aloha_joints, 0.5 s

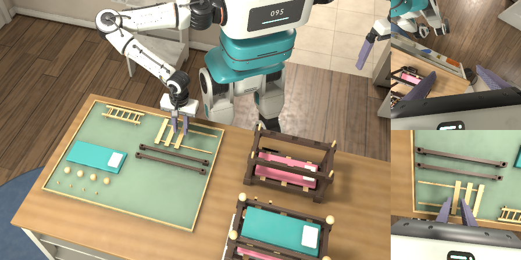R joints 76 99 -101 136 73 -71 -105, 252 -383 57, 0 0 -100, -56 -83 0, 29. L joints -22 132 38 111 129 -85 41, 380 280 334, 0 0 -100, 0 100 0, 128. Torso joints 370. Base. Camera 1118 -606 1235, -57 19 -80, 31 95 0
[-0.377, 2.296, 0.664, 1.943, 2.250, -1.476, 0.716, 1.00, 1.319, 1.721, -1.758, 2.379, 1.267, -1.245, -1.836, 0.22, 0.370, 0.000, 0.000, 0.000]

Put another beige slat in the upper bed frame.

[-0.377, 2.296, 0.664, 1.943, 2.250, -1.476, 0.716, 1.00, 1.277, 1.690, -1.793, 2.350, 1.217, -1.184, -1.822, 0.22, 0.370, 0.000, 0.000, 0.000]
